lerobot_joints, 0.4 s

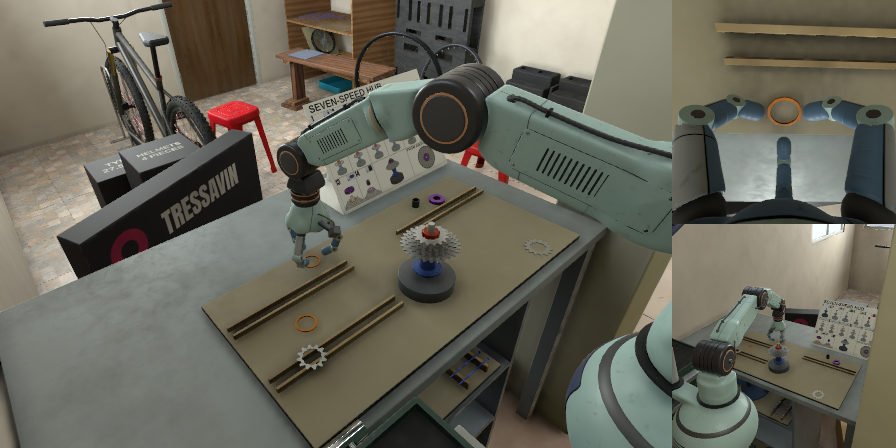R joints -12 66 53 -1 56 -49, 652 142 849, 0 1 -100, 48 88 1, 47, tips 0 -32 133, 27 16 133, -27 16 133. Torso joints 319. Base. Camera -4 570 1490, 65 -50 -58, -63 -77 -4
{"j1.pos": -12.0, "j2.pos": 66.0, "j3.pos": 53.3, "j4.pos": -0.7, "j5.pos": 56.4, "j6.pos": -49.2, "grip.pos": 33, "thumb_x.pos": 0.0, "thumb_y.pos": -31.7, "thumb_z.pos": 132.9, "index_x.pos": 27.1, "index_y.pos": 15.7, "index_z.pos": 132.6, "middle_x.pos": -27.1, "middle_y.pos": 15.5, "middle_z.pos": 132.7, "t1.pos": 318.8, "forward.pos": 0.0, "left.pos": 0.0, "turn_left.pos": 0.0}

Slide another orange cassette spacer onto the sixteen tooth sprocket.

{"j1.pos": -12.0, "j2.pos": 67.8, "j3.pos": 52.3, "j4.pos": -0.7, "j5.pos": 55.6, "j6.pos": -49.2, "grip.pos": 33, "thumb_x.pos": 0.0, "thumb_y.pos": -31.8, "thumb_z.pos": 133.2, "index_x.pos": 27.0, "index_y.pos": 15.8, "index_z.pos": 132.0, "middle_x.pos": -26.9, "middle_y.pos": 15.7, "middle_z.pos": 132.1, "t1.pos": 318.8, "forward.pos": 0.0, "left.pos": 0.0, "turn_left.pos": 0.0}
